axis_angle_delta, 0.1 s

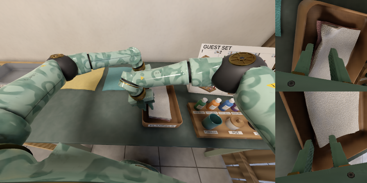R 403 28 898, 8 -39 -92, 20 -90 40, 29. L 576 65 898, 9 -39 -91, 20 -89 40, 29. Base. Head 14 52. Camera 144 19 1356, 60 15 -78, 25 -97 0

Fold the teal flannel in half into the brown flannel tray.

right position: -0.2 1.0 2.0; rotation: 0.99 0.16 0.00 5.0; gripper: 3.7
left position: -0.2 0.9 2.0; rotation: 0.99 0.16 0.00 5.5; gripper: 3.7
base: 0.0 0.0 0.0
